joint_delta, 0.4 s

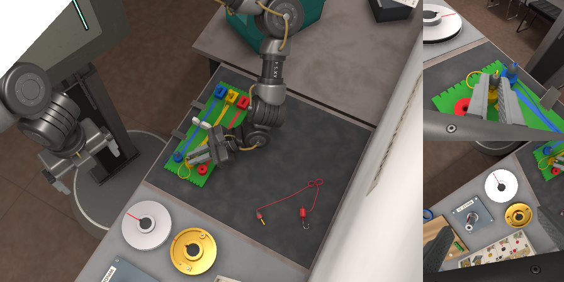R joints 118 17 -96 131 -73 22 -153, 372 -103 394, 0 0 -100, 0 100 0, 110. L joints 60 36 -111 82 -33 42 -164, 360 139 55, -46 -76 -47, -86 51 0, 13. Torso joints 867. Base. Camera 799 -107 1166, -36 26 -90, 66 75 -5

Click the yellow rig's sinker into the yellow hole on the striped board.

L491489495476504508491487 B500500500
